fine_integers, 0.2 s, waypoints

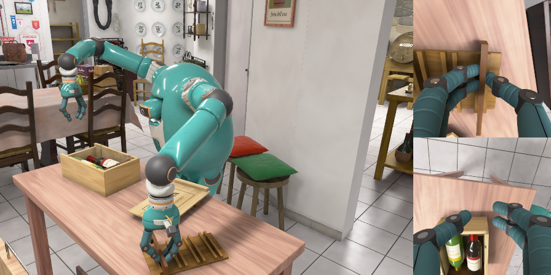R 459 -123 1038, -1 -1 -100, -86 -51 1, 28, tips 0 -23 146, 12 22 146, -12 22 147. L 354 714 883, 1 -1 -100, 100 -6 1, 3, tips 0 11 145, 12 -9 147, -12 -10 146. Base. Camera 576 1388 1441, -43 -84 -33, -90 44 3
45915,-12296,103814,27122,-15544,-26,2828,0,-2331,14572,1151,2216,14608,-1151,2197,14680,35449,71382,88326,22729,21510,57,305,0,1055,14537,1152,-942,14674,-1151,-979,14601,0,0,0

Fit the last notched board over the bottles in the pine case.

45887,-12308,103830,27125,-15547,-28,2853,0,-2327,14578,1151,2244,14613,-1152,2163,14711,35444,70935,90762,23079,21189,75,0,0,30,14087,1152,2,14270,-1151,-199,14248,-11,-6,2
